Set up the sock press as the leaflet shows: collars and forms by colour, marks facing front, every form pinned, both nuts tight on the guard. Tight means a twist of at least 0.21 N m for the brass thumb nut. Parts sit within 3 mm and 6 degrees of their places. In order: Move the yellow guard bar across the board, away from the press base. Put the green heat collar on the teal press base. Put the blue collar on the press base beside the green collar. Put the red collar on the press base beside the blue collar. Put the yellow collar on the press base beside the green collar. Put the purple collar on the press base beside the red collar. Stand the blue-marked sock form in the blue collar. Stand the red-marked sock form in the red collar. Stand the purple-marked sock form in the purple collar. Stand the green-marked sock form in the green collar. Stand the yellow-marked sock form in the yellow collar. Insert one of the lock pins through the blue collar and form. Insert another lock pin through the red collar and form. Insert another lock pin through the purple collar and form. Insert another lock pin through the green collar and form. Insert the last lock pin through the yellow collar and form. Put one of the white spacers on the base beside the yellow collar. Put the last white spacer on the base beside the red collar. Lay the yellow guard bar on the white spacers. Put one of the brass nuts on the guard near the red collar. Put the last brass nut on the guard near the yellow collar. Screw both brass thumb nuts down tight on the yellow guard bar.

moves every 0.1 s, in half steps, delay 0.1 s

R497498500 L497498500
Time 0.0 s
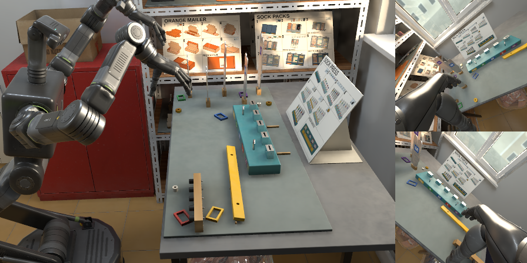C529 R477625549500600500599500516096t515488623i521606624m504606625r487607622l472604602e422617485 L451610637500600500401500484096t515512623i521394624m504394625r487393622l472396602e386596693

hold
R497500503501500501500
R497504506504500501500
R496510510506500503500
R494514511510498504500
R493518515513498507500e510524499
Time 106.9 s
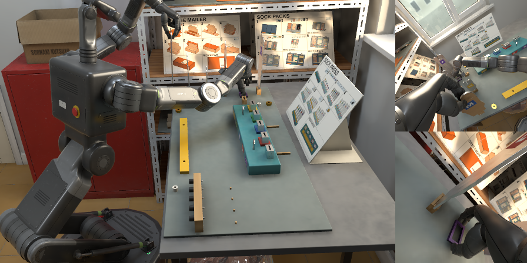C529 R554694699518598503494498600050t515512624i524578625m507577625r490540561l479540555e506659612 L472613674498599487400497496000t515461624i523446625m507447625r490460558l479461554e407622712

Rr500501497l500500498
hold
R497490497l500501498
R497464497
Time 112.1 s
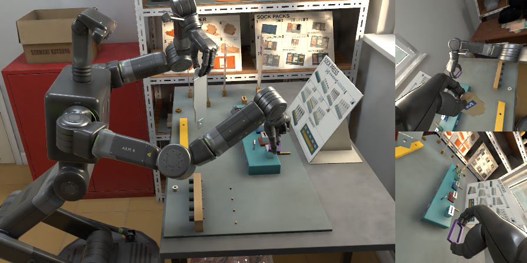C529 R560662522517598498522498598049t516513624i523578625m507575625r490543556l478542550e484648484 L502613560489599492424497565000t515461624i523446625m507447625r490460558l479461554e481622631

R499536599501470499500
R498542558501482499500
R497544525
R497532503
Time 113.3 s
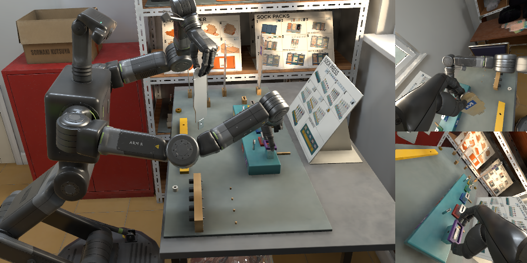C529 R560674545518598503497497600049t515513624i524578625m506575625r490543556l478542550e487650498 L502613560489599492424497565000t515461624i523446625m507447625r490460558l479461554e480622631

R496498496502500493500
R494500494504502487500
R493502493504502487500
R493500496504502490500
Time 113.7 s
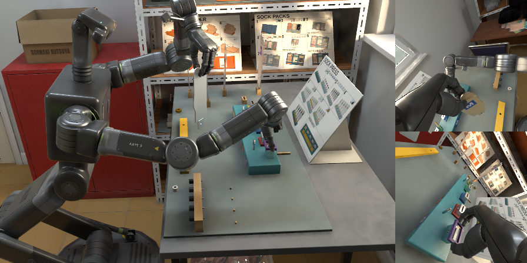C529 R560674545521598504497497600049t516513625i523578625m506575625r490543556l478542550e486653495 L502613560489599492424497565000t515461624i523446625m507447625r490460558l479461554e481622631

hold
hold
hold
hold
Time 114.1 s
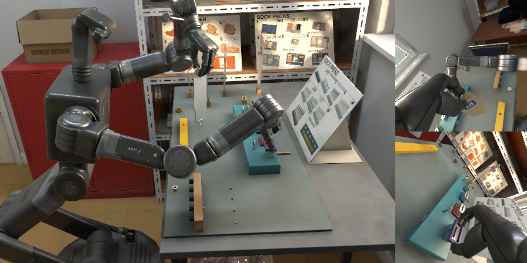C529 R560674544526597506498495600049t516513625i523578625m506575625r490543556l478542550e485656492 L502613560489599492424497565000t515461624i523446625m507447625r490460558l479461554e481622631

hold
R494500503501496496500
R496500504502492490500
R496502504
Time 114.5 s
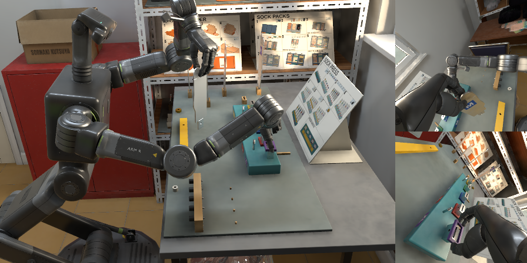C529 R560675544526596506497495600049t516513625i523578625m506575625r490543556l478542550e485656492 L502613560489599492424497565000t515461624i523446625m507447625r490460558l479461554e481622631

R497500503t501519497
R497504500
R497508500
R497518500
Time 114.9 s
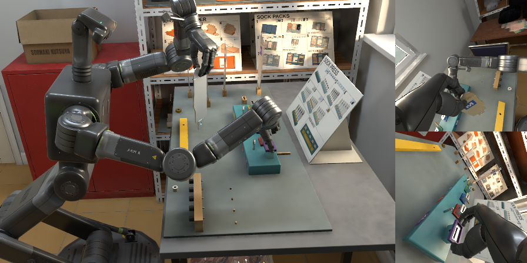C529 R560675545529595507494494600049t515513625i523578625m506575625r490543556l478542550e484658492 L502613560489599492424497565000t515461624i523446625m507447625r490460558l479461554e481622631

R499526501
R499534501
R499532501e493514496
R496524501
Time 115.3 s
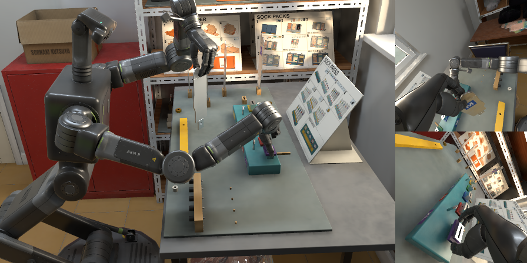C529 R560680545529595507494494600049t515513625i523578625m506575625r490543556l478542550e483661492 L502613560489599492424497565000t515461624i523446625m507447625r490460558l479461554e481622631

R497512500
hold
hold
hold
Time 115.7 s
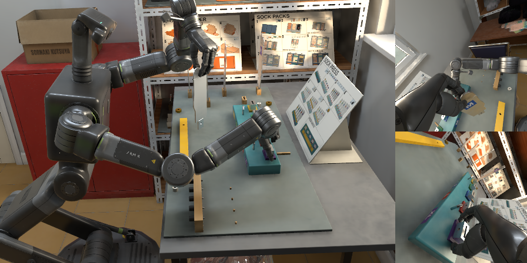C529 R560684545529595507494494600048t515513624i523578625m506575625r490543556l478542550e483662491 L502613560489599492424497565000t515461624i523446625m507447625r490460558l479461554e481622631

hold
Rt501509499i500494499m500496499 L503498503500498500500
Rt499500500i500499500m500499500 L506498506e496492515
Rt500499500i500501500m500501500 L517498512500494500500e493486524
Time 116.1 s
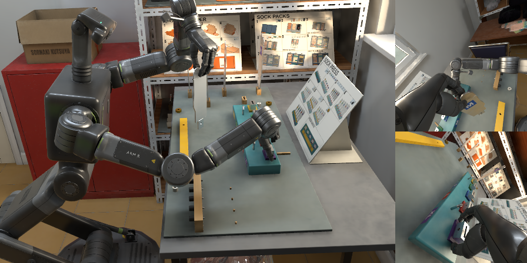C529 R560684545529595507494494600049t515513624i523578625m506575625r490543556l478542550e483662491 L502613560489599492424497565000t515461624i523446625m507447625r490460558l479461554e481622631

Rt500498500i500502500m500502500 L528498520499488499500e488478537
Rt500498500i500502500m500503500 L545500529499482499500e487480538
R497494500t500497500i500503500m500504500 L556500538499478499500e488484534
R497474500t501491500i500508500m500511500r500498503l500499503 L570502543499476499500
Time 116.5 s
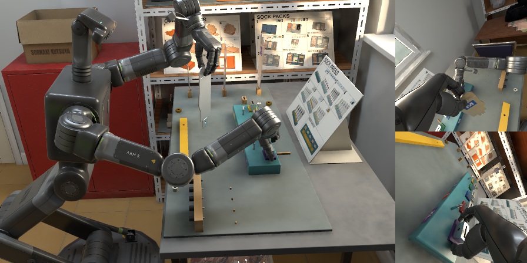C529 R560684545529595507494494600052t514511624i524581625m506577625r490543556l478542550e483662491 L508613563490599491420498560000t515461624i523446625m507447625r490460558l479461554e479619637

R496448501t501489500m500511500r500497504 L577502548499472499500
R484426501504502501500t500495500r500498506l501498506 L583502551499470499500
R465422501510504507500i500502500l500499503 L586502554500468497500
R431432495520508517500t500502500 L586502554500468497500
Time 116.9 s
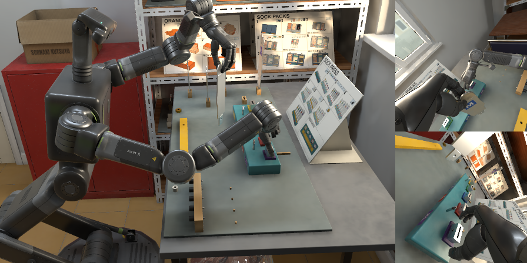C529 R559676545529595508494494600071t515502624i524588625m506588625r490540560l478540554e484659491 L522614571492599488411498545000t515461624i523446625m507447625r490460558l479461554e478618640

R401442493528510526500t500502500r500500502l500500502 L586502554499468496500
R384452490531512532500r500500502 L586504551499468496500
R378450493532514533500r500500502 L583506551500468497500
R377450494533514534500r500500502l501500502e457550447 L580508548499470499500
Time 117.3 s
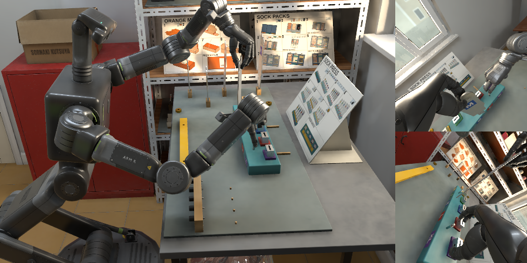C529 R543665544517596521503478598070t515504624i524589625m506589625r490540564l478540557e480665482 L539615581496599487403500526000t515461624i523446625m507447625r490460558l479461554e477617640

R376452493533514534500r500500502 L571512545499474499500
R376452493533514534500 L560516536499478496500
R378454493533514534500l500499501 L546518528500482497500
R383454494533512532500 L529518519500488497500
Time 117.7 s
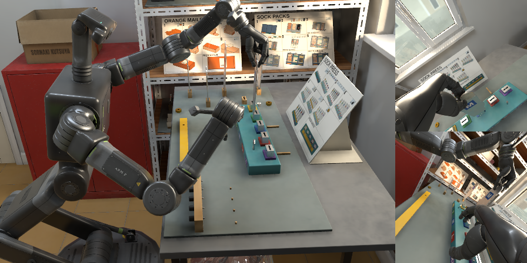C529 R520656544501592540518460590070t515504624i524589625m506589625r490540566l479540559e471674472 L554618590499599485400500509000t515461624i523446625m507447625r490460558l479461554e478616637

R390458493532510530500 L518516513500492497500
R410466496525508526500 L508512509
R432474499520506520500 L503508506
R462484501511504511500
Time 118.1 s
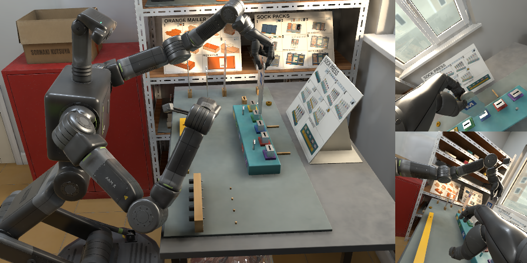C529 R499648543489581558534448579070t515504624i524589625m506589625r490540566l478539560e461682466 L559621592501599485400501502000t515461624i523446625m507447625r490460558l479461554e478617636

hold
R496498501
hold
hold
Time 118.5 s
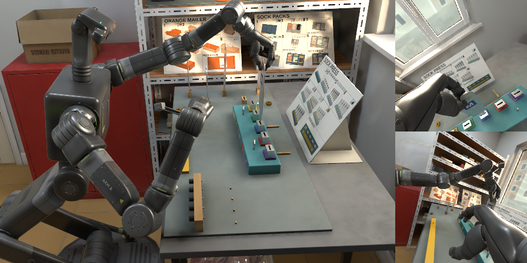C529 R494646543486577562538446575070t515504624i524589625m506589625r490540566l478539560e458684464 L559622592501599485400502502000t515461624i523446625m507447625r490460558l479461554e478618637

hold
hold
L496496499
hold
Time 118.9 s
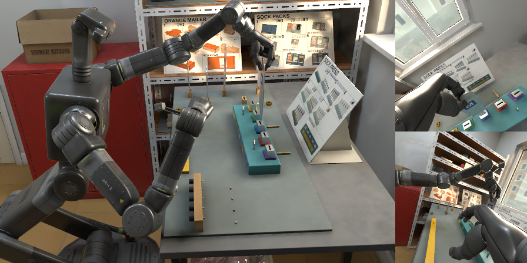C529 R494646543486577562538446576070t515504624i524589625m506589625r490540566l478539560e458684464 L559622592501599485400502502000t515461624i523446625m507447625r490460558l479461554e478618637

hold
hold
hold
hold
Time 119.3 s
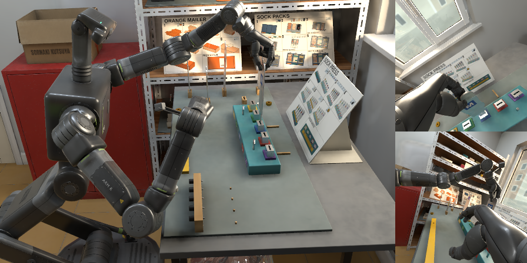C529 R494646543486577562538446576070t515504624i524589625m506589625r490540566l478539560e458684464 L559622592501599485400502502000t515461624i523446625m507447625r490460558l479461554e479618636

hold
hold
hold
hold
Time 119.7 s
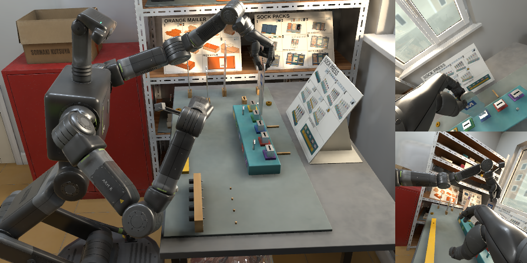C529 R494646543486577562538446576070t515504624i524589625m506589625r490540566l478539560e458684464 L559622592501599485400502502000t515461624i523446625m507447625r490460558l479461554e479618636

hold
L497498503
L499500501
L499502501499498501500
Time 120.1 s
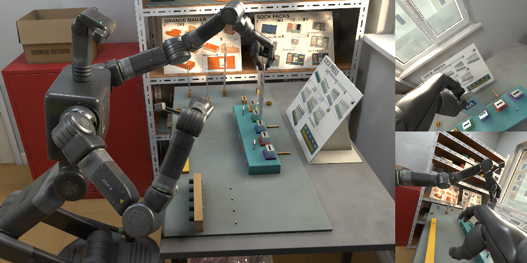C529 R494646543486577562538446576070t515504624i524589625m506589625r490540566l478539560e458684464 L559622592501599485400502502000t515461624i523446625m507447625r490460558l479461554e479618636

L499504501
L499506501
L497506503
L497502503
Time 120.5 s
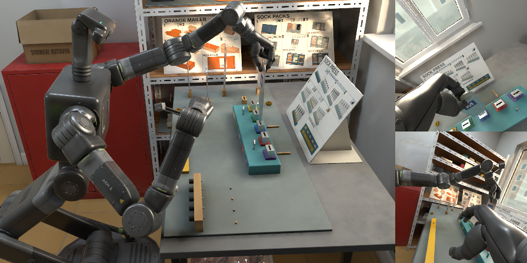C529 R494646543486577562538446576070t515504624i524589625m506589625r490540566l478539560e458684464 L559623592501599485400501502000t515461624i523446625m507447625r490460558l479461554e479618636

L497500503
L499498501
hold
hold
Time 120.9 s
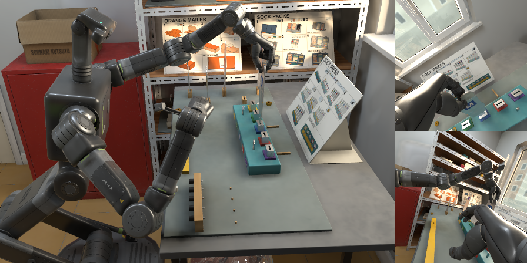C529 R494646543486577562538446576070t515504624i524589625m506589625r490540566l478539560e458684464 L559624592501599485400501501000t515461624i523446625m507447625r490460558l479461554e479619637

hold
hold
hold
hold
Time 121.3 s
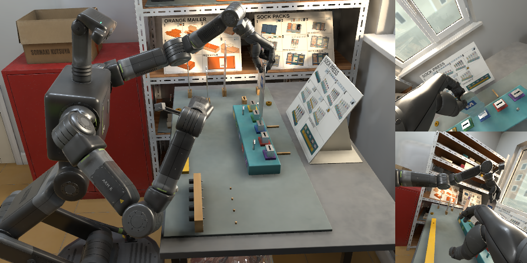C529 R494646543486577562538446576070t515504624i524589625m506589625r490540566l478539560e458684464 L559624592501599485400501501000t515461624i523446625m507447625r490460558l479461554e479619637

hold
hold
hold
hold
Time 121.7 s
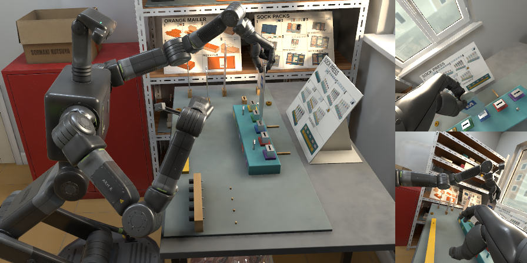C529 R494646543486577562538446576070t515504624i524589625m506589625r490540566l478539560e458684464 L559624592501599485400501501000t515461624i523446625m507447625r490460558l479461554e479619637

hold
hold
hold
L499498501500498500500
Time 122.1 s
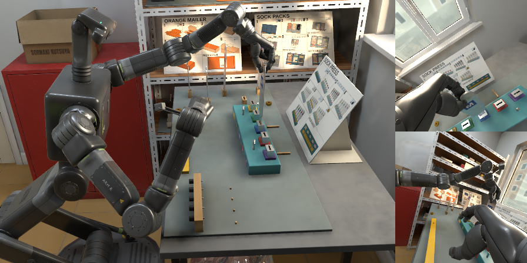C529 R494646543486577562538446576070t515504624i524589625m506589625r490540566l478539560e458684464 L559624592501599485400501501000t515461624i523446625m507447625r490460558l479461554e479619637

hold
hold
L497496503
hold
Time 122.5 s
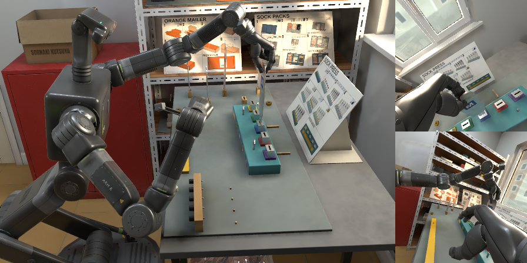C529 R494646543486577562538446576070t515504624i524589625m506589625r490540566l478539560e458684464 L560625592501599485400501501000t515461624i523446625m507447625r490460558l479461554e479619637

hold
hold
hold
hold
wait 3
